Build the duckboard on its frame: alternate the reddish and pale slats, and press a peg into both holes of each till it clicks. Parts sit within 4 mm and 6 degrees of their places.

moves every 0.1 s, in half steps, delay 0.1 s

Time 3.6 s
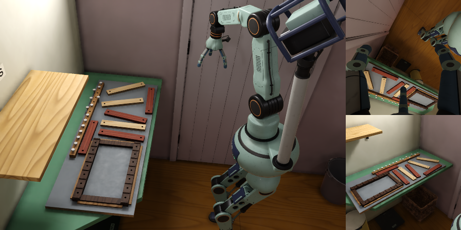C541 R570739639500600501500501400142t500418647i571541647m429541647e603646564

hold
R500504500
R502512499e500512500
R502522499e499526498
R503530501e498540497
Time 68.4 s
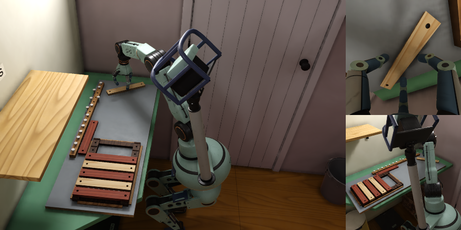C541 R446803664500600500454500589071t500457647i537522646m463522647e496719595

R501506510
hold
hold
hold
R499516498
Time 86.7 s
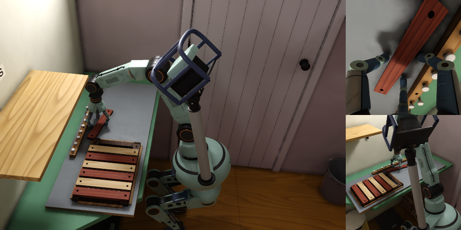C541 R419809580499600500404499527071t500457647i537521646m462522647e498711565

hold
Rt500511500i493496500m507495500
Rt500509501i494497501m506496501
Rt500509501i494497501m506496501
Rt500509500i494497500m506497500
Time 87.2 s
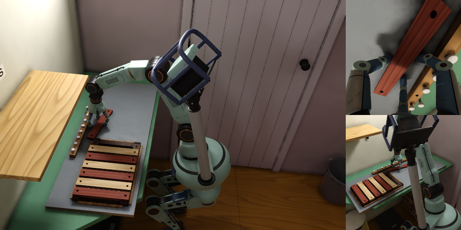C541 R419810580499600500404499527060t500464647i533519647m466519647e498711565

Rt500510500i494496500m507496500
Rt500511499i494495499
Rt500512498
Rt500515496i495494499m505496499
Rt500518494
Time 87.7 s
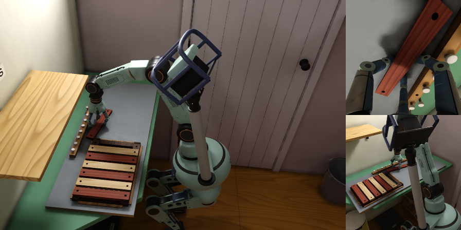C541 R420810580499600500404499527054t500469649i531520648m468520648e498711565

Rt500518493i496494499m504495499
hold
hold
R498494501
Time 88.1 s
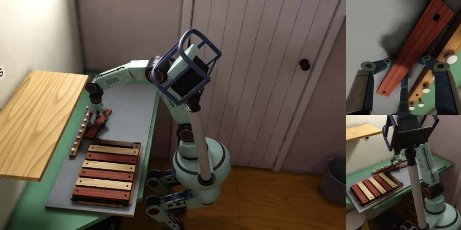C541 R420810580499600500404499527054t500471648i531522648m468522648e498711565

R498486501
R500476500
R502470499
R504472494500494500500
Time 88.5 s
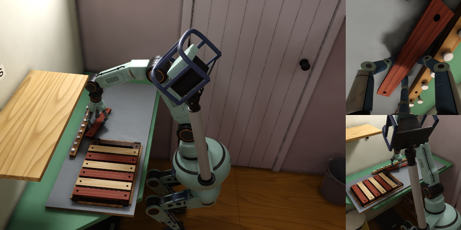C541 R419807580499600500404499527054t500472647i531523648m468523648e499710565

R506474487500486500500
R513480481500476500500
R516488478500468500500
R519492475500464500500
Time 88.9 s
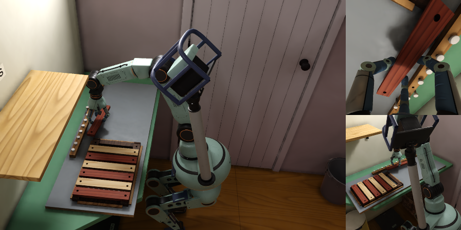C541 R421801578499600500401499517054t500472647i531523648m468523648e502708564

R518494473499464498500
R518496473499466498500
R516496473500464500500
R518498473500464500500
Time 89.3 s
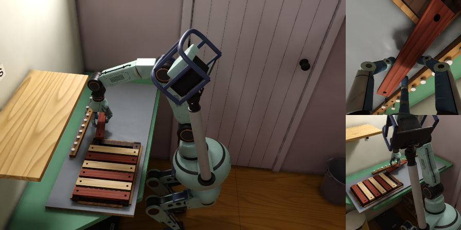C541 R425800572500600500401500490054t500472647i531523648m468523648e506707562

R518498473500464500500
R519498475500466500500
R519496475499466498500
R518496473499464498500
